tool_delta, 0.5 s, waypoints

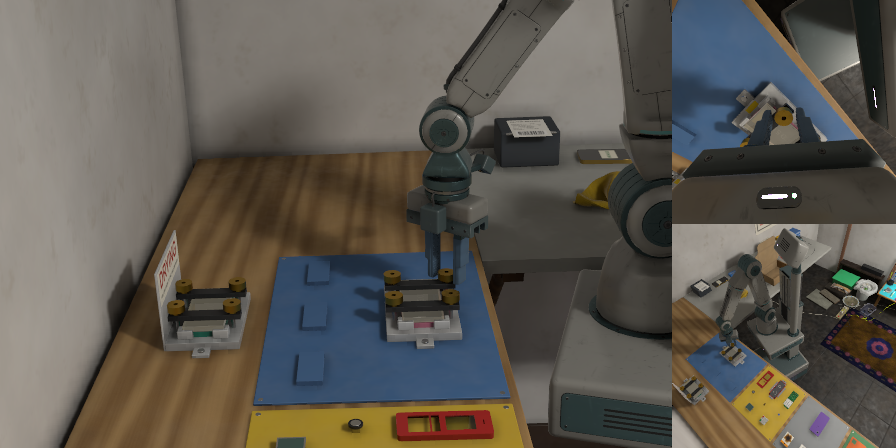R 134 627 1325, -1 100 0, 77 0 -64, 34. Camera 1484, -2 38 92, 100 5 0

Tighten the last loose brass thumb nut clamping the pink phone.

R500500455500500500561
